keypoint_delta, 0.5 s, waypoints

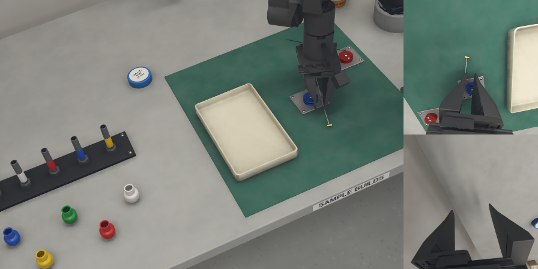R -144 809 1298, -2 100 4, 27 4 -96, 75. L 115 904 842, -4 98 -17, -100 -5 -3, 16. Camera 934, -10 75 66, 99 13 0

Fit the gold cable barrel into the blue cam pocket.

L504510490510503505510500509
